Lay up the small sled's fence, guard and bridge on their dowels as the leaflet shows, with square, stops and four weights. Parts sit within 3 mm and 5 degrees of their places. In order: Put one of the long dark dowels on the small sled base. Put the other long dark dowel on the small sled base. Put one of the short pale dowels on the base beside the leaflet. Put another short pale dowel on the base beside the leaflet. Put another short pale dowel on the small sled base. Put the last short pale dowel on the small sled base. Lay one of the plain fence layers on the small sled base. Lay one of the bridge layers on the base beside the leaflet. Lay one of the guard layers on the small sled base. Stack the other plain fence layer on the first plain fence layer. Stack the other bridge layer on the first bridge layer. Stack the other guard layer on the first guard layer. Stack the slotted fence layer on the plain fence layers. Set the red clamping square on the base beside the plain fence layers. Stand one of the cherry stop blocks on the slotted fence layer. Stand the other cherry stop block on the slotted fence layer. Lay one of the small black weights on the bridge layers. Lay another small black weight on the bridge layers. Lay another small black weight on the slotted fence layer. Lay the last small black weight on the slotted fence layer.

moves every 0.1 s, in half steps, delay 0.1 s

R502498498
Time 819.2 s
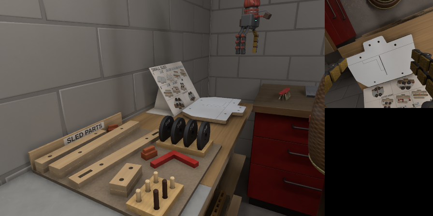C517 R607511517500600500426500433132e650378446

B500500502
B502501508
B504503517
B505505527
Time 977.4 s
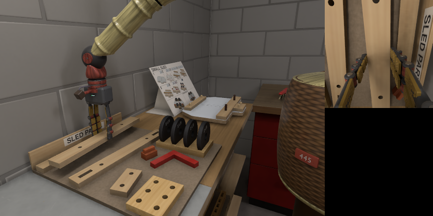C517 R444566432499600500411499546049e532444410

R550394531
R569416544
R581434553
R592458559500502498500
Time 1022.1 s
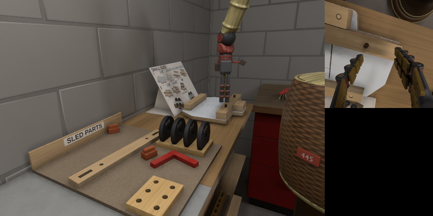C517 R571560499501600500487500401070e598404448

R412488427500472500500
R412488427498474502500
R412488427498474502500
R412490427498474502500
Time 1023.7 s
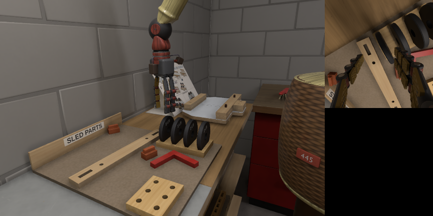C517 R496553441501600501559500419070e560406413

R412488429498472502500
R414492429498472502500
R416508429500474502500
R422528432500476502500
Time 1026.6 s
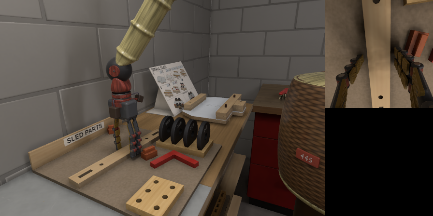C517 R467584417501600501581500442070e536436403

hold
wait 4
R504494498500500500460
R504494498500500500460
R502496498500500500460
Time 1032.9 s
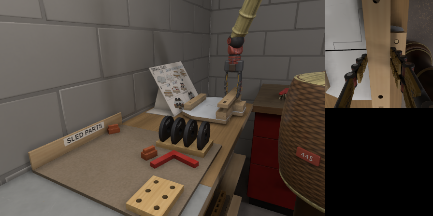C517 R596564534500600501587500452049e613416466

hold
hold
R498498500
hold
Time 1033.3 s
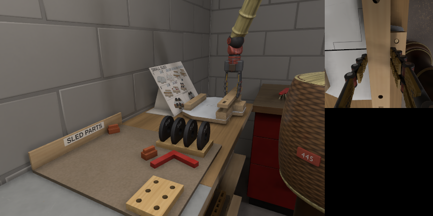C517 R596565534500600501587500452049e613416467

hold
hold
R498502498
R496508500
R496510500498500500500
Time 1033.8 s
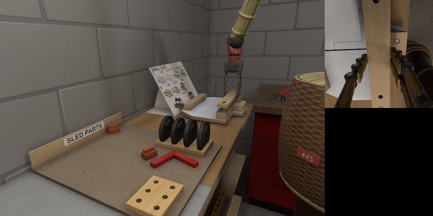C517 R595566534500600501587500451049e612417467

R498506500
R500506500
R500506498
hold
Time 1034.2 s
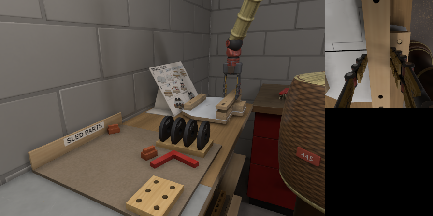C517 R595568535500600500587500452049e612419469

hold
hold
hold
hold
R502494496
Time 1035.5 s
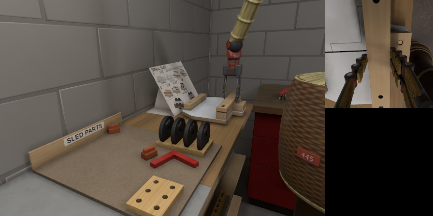C517 R595571534500600500587500452049e612421469

hold
hold
hold
R500498498
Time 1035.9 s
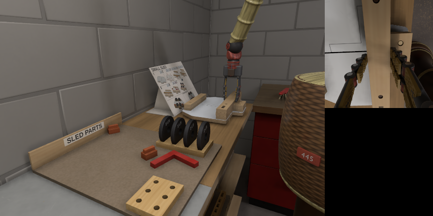C517 R595571534500600500587500452049e612421470

R500500498500498500515
hold
hold
hold
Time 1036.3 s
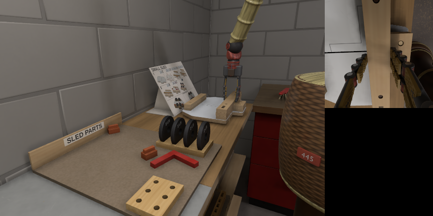C517 R595571534500600500588500452051e612421470

hold
hold
hold
hold
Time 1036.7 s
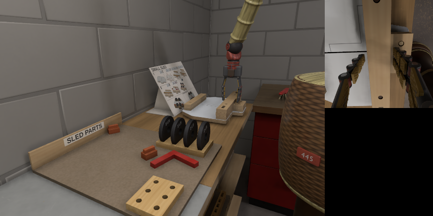C517 R595572534500600500588500452064e612421470

hold
hold
R500472496
R498446492500504500478
R484426473502512500500
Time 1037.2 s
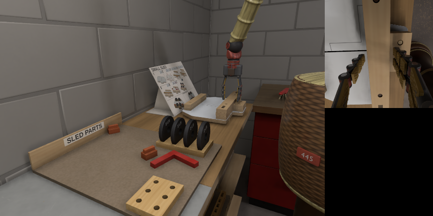C517 R595567534500600500587500451064e612418468

R471428446502520498500
R455450420502530498500
R447474407502536498500
R442492401502540498500
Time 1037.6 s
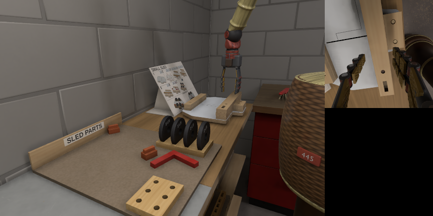C517 R587557520502600503576500435056e608406456

R442492403502540498500
R444492401500540496500
R444490401500540496500
R444490399500540498500
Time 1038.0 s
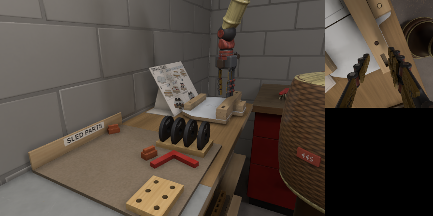C517 R575556500506600504555500416042e600401445

R444490399502540498500
R446492401500540498500
R446492401500540498500
R444492401500540498500
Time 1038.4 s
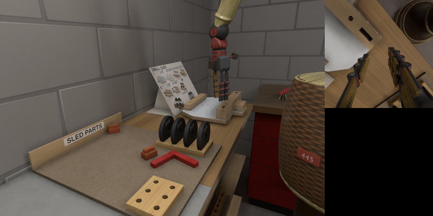C517 R563554480509600504529501404042e592397434

R444492401498540496500
R444490401498540496500
R444490401498540498500
R446490399498540498500
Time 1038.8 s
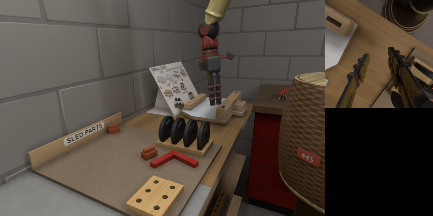C517 R551553459512599502501502400042e585396423

R446492399498540498500
R444490401496540496500
R444490401496540496500
R442490401496540498500
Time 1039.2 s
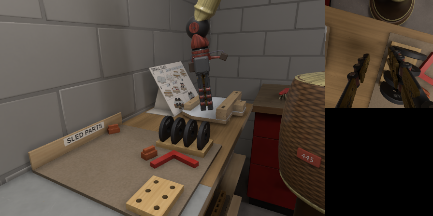C517 R538552437516599497469502405042e579395413

R444492399496542498500
R444492399496542498500
R444498401494540498500
R446512405494538498500
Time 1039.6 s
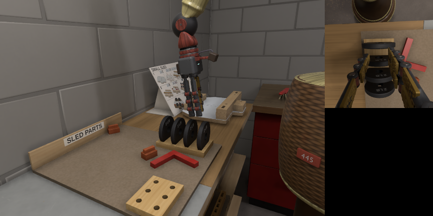C517 R528551419516598492446502416042e572396405

R449532411494536498500
R458560426496530498500
R469582446496522500500
R484582469496514502500
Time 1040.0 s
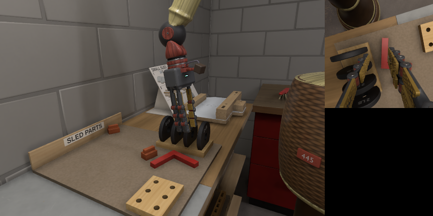C517 R519562403516598487430502429042e561405400

R495566486
R500536498
R504512500
hold
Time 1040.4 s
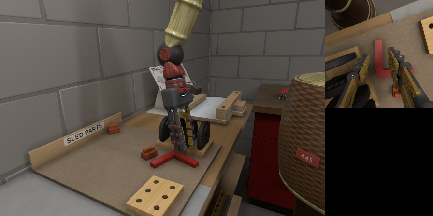C517 R518572402515598486428501431042e556412401

hold
hold
hold
R502498500
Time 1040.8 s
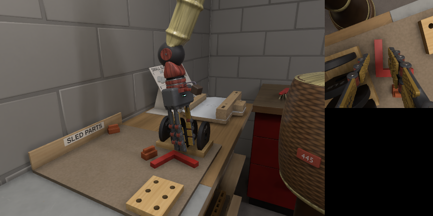C517 R518572402515598485428501431042e556412401

R502498502
hold
hold
hold
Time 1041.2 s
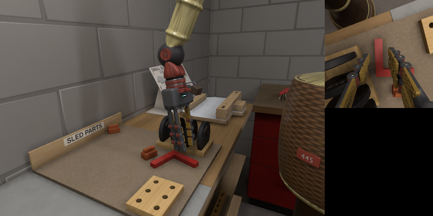C517 R518572402515598485428500431042e556412401

R502514498
R504530498500502498500
R506538498
R504534498
R508530496
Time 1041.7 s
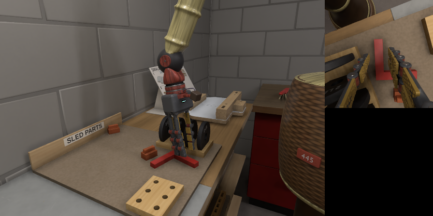C517 R518578402516598485427501431042e553418402

R508524494
R506512496
hold
hold
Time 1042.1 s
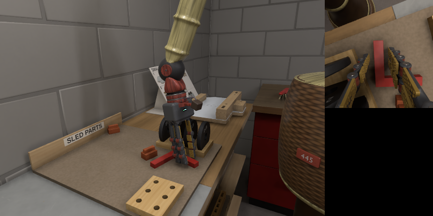C517 R519583401516598485427501431042e551421402

hold
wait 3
R504496498
hold
hold
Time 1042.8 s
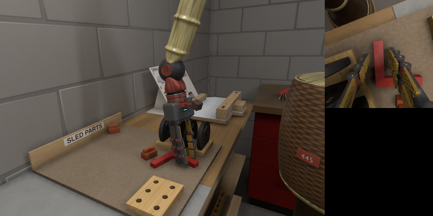C517 R519583401515598485427501431042e551420402

hold
R502496498500500500460
R502496498500500500460
R502496500500500502460
hold
R504496500500500500463
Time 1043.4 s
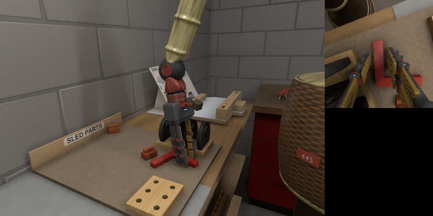C517 R519583401515598485427501431030e552420402

hold
R502498498
hold
hold
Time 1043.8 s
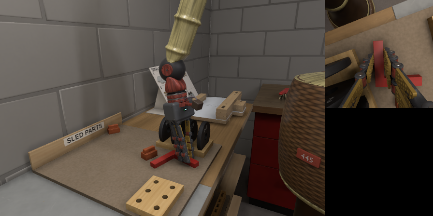C517 R519583401515598485427501431021e552420402

hold
hold
hold
R502474498
R502446500
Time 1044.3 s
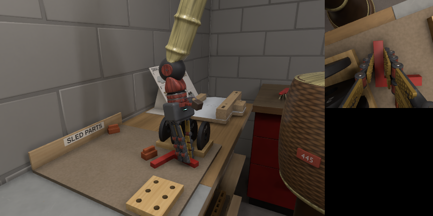C517 R519582401516598485427501432021e552419402

R502414504500502502500
R510394507500504500500
R515386517500510500500
R524392529500518500500
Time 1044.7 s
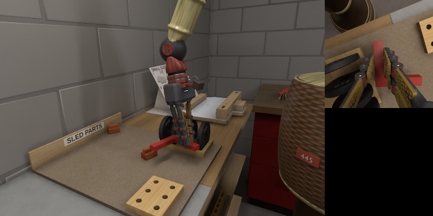C517 R520563403514598485425501434021e563405401

R535410546500530500500
R548428563500540498500
R559456579500550498500
R563476587500556498500
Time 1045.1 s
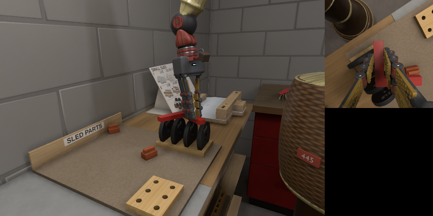C517 R529548415509598481410500456021e577394406

R565490590500558498500
R561494593502558500500
R559496593502558500500
R560496595502558500500
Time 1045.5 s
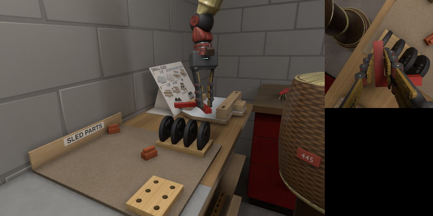C517 R541547434501598478400500497021e586391416

R558496597502558498500
R556496599502558498500
R552496601504556498500
R548496601504558500500
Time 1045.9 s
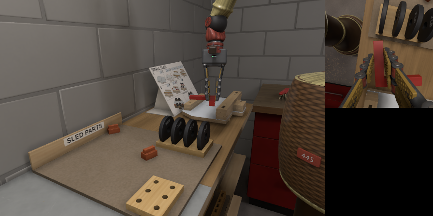C517 R552547454493598479407501537021e595391426

R546496604502558500500
R544496604502558500500
R542496606502558498500
R538496606504558498500
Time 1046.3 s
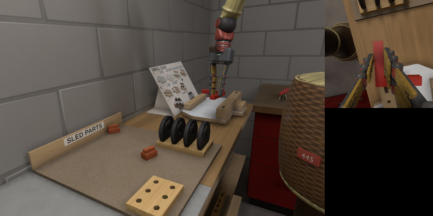C517 R560547475485598484430501571021e601393436

R536494608504556500500
R534494608502556500500
R532496608502556500500
R528496611502556500500
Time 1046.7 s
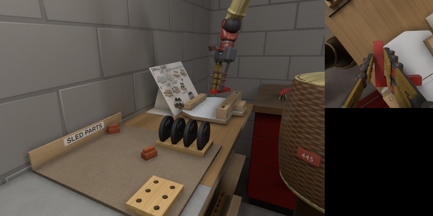C517 R567546498481598491463501593021e606396445

R526496609504556500500
R524494611504556498500
R522494609502556498500
R520496611502556500500
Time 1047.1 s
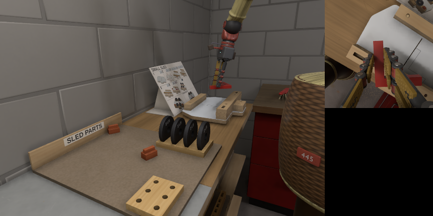C517 R572546520480598499502501600021e609401454

R518508609504554500500
R516522603504550500500
R513548589502544500500
R510572572502536500500
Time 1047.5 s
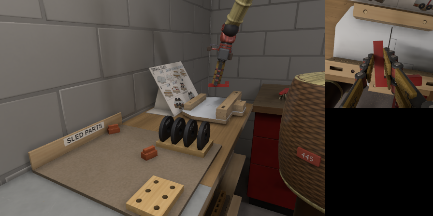C517 R575553543481598506539502592021e610411464

R507592548504524500500
R506598528504516500500
R505588512
R502568504502504500500
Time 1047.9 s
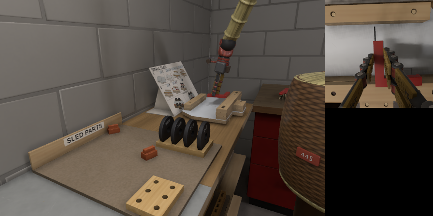C517 R576571549482598509548501588021e608426474

R502536498
hold
hold
hold
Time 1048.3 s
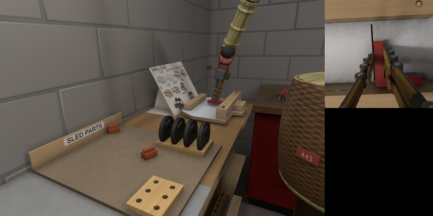C517 R576576549482598510549500587021e608429475

hold
R500498498500500498500
R498488498
R498470500500500500500
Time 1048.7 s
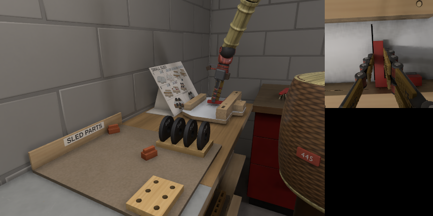C517 R576575549482598510549500587021e608429475

R496472500498500504500
R494498500496500506500
R494518500496500504500
R498512502498500502500
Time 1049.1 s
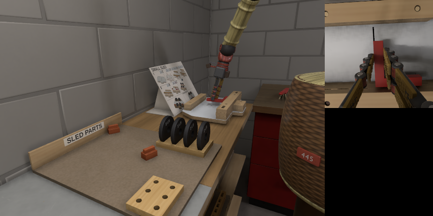C517 R575575550479598507549504587021e608430476

R500498502
hold
hold
hold
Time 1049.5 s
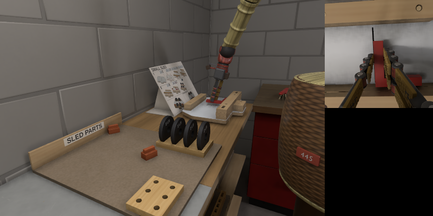C517 R575575550479597507549504587021e608430476

hold
R500496498
hold
R500496496
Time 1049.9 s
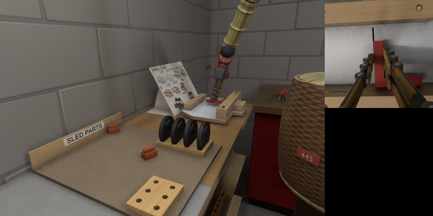C517 R574575550479598507549504587021e608430476

hold
hold
R506500498502500502500
R510506495504500502500
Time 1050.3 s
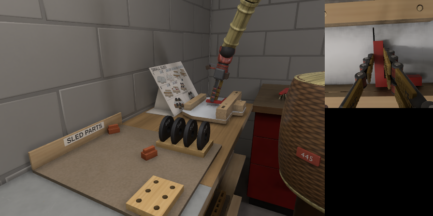C517 R574575550479597508549504587021e608430476

R512508493504500502500
R508506496504500502500
R504506496
R502506496
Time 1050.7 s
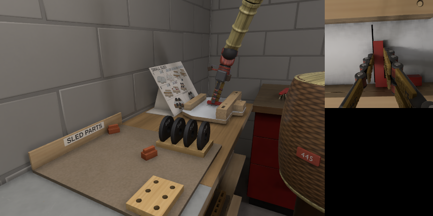C517 R576578549477597510549502587021e609431476

hold
hold
hold
R500498498500500502514
hold
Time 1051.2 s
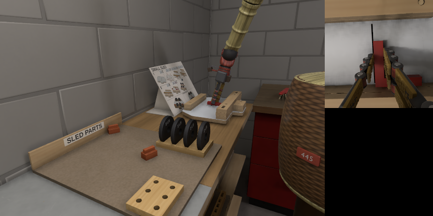C517 R576578549478597510549502587021e609431476

hold
hold
R502496498
hold
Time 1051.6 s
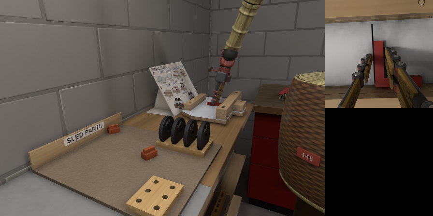C517 R576579549477597510549502587035e609432476

hold
hold
R500472498
R498446496500496500534
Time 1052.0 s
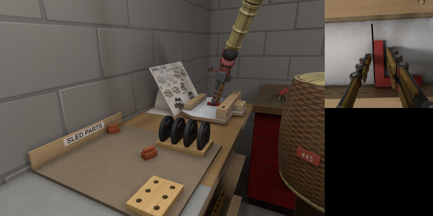C517 R576578549477597510549502587035e610431476

R483428487502480502500
R470434474500460502500
R458458468500448502500
R454482467500442502500
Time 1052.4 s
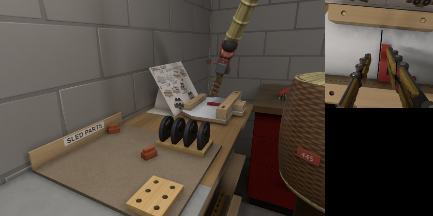C517 R570565544474596504522502598040e609423471

R452502463500438504500
R452502465500438504500
R454500463498440504500
R454496463498440504500
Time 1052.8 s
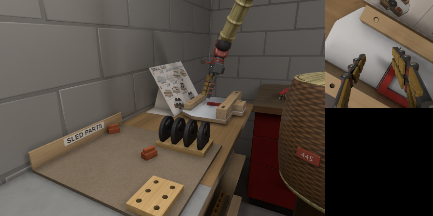C517 R559566537472596492479502598070e604426472

R454498463498438504500
R456500460498440504500
R454500463498440504500
R454500465498440504500
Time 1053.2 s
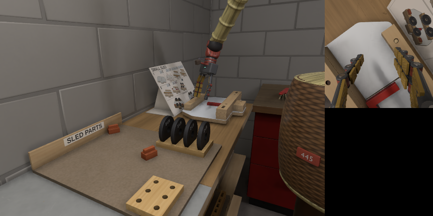C517 R551566531475595481443502582069e598429472

R454500463496440504500
R456500462496440504500
R456500462496440502500
R458500464496440502500
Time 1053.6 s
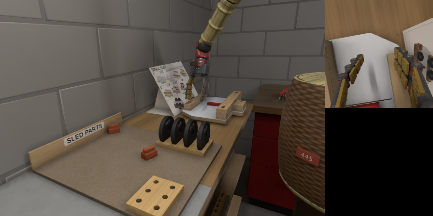C517 R541567524484594470414502551069e589435472

R456498464496440502500
R458498462496440502500
R456498464496440502500
R458500464496440500500
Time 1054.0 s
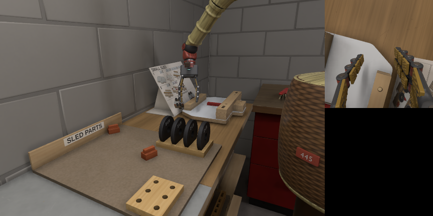C517 R531567516500593463400502504069e579441470

R458500464496440500500
R458500464496440500500
R458498464496440500500
R458498464496440498500
